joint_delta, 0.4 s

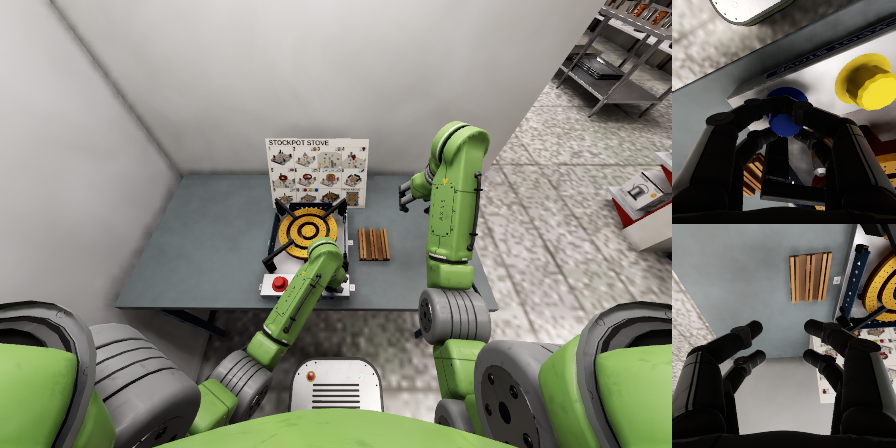R joints 4 -16 85 61 117 151 27, 532 -231 327, 27 -2 -96, 7 100 0, 42, tips 18 -29 147, 18 29 147, -18 30 146, -18 -30 147. L joints -31 -26 49 79 38 -116 -45, 394 15 74, 11 -5 -99, 42 91 0, 0, tips 21 1 139, 18 -10 144, -18 -12 145, -18 17 146. Torso joints 823. Base. Head 0 55. Camera 105 -1 839, 57 0 -82, 0 -100 0

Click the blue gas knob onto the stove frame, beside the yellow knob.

R500509494495502497502501i500500500m500500500r500500500 L503518470483478543475500t496474478i500550449m500553446r500444446 B500500500
